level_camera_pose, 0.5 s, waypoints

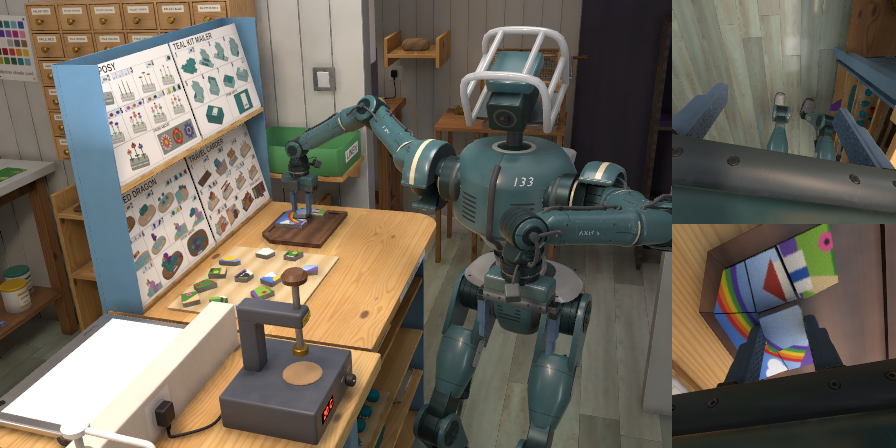R -155 836 2105, -1 100 1, 89 1 -46, 42. L 281 676 1044, 0 100 0, -82 0 57, 110. Base. Camera 886, -2 39 92, 100 5 0
R461709776499600501589501454042 L570669511500600500418500557110 B500500500

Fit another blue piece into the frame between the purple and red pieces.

R461712776499600501589501454040
